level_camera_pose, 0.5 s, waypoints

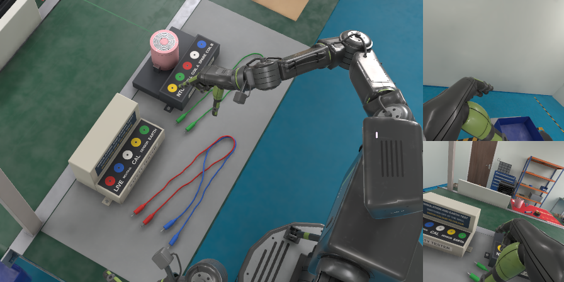R 12 1377 774, -41 89 -18, -80 -25 54, 72, tips 15 -12 123, 16 105 124, 6 44 75, -10 40 66, -22 39 60. L -178 1081 178, -80 52 31, 41 8 91, 96, tips 15 12 123, 21 -106 124, 4 -106 125, -13 -107 122, -28 -104 102. Base. Camera 1546, 3 90 43, 100 -3 0
R503844443459589482420475554072t500500500i500500500m500500500r500500500l500500500 L455770294420552531541508591096t500500500i500500500m500500500r500500500l500500500 B500500500

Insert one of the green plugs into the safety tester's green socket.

R509854442473591470425500567071m499500500r500500501l501500500 L455770294420551531541508591096
